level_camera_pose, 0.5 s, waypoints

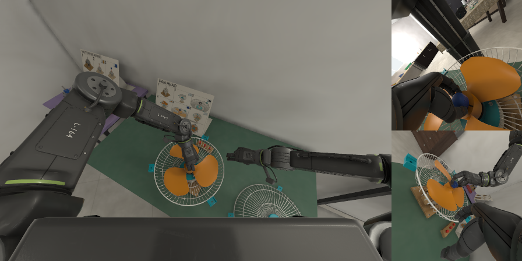R 192 577 240, -2 96 29, -96 -9 25, 64, tips 13 1 105, 19 77 106, 6 78 106, -8 34 56, -18 33 50. L -32 604 230, 3 100 -1, -37 2 93, 23, tips 14 -20 104, 20 -56 105, 4 -56 105, -9 -36 47, -18 -35 43. Base. Head 0 54. Camera 789, 0 81 58, 100 0 0
R548644310498596529404491525064t500500500i500500500m500500500r500500500l500500500 L492651307503600499463502593023t500500500i500500500m500500500r500500500l500500500 B500500500 E500500

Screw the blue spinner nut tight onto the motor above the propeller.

Rm500501500 L492651308500600500559500580008t500470488i498513496m500514494 E501500
